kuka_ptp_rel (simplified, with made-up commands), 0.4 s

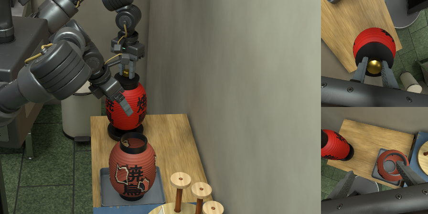R joints 131 26 -92 138 -64 8 -12, 408 -73 316, 36 33 -87, 68 -74 0, 97. L joints -47 147 71 132 -70 30 -109, 392 212 257, 0 0 -100, -89 46 0, 31. Torso joints 682. Camera 605 -1321 1137, -5 84 -55, 99 10 6

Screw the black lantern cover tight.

R: PTP_REL {A1 -0.05, A2 -0.03, A3 -0.03, A4 0.01, A5 0.00, A6 -0.07, A7 0.01}
L: PTP_REL {A1 -0.42, A2 -0.05, A3 0.50, A4 0.03, A5 -0.49, A6 -0.13, A7 -35.17}
L: GRIP(45.8)
